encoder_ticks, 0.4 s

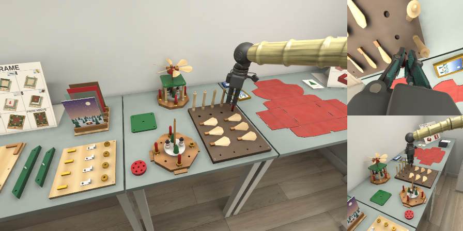R joints 116 30 55 85 -65 -72 -30, 853 -155 85, 1 0 -100, 96 -27 1, 11. Torso joints 538. Camera 134 14 575, 74 13 -66, 17 -99 0
3366,2386,2672,3018,1308,1232,1707,11,538

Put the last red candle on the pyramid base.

3435,2385,2678,3112,1332,1218,1901,9,538
